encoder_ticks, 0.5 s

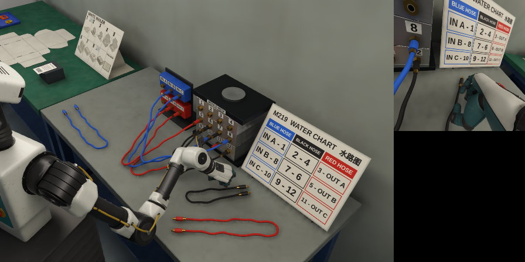R joints 22 21 93 -4 -83 61, 549 -426 902, 21 13 -97, 51 -86 -1, 14, tips 18 27 106, 18 68 108, 6 43 74, -10 40 66, -21 39 59. Torso joints 363. Base. Camera -412 -835 2010, 68 37 -64, 48 -88 1
2303,2286,3103,2000,1106,2744,14,18,27,106,18,68,108,6,43,74,-10,40,66,-21,39,59,363,0,0,2048

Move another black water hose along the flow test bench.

2307,2288,3090,2003,1115,2743,14,18,26,106,18,68,108,6,43,74,-10,40,66,-21,39,59,363,-90,64,2051
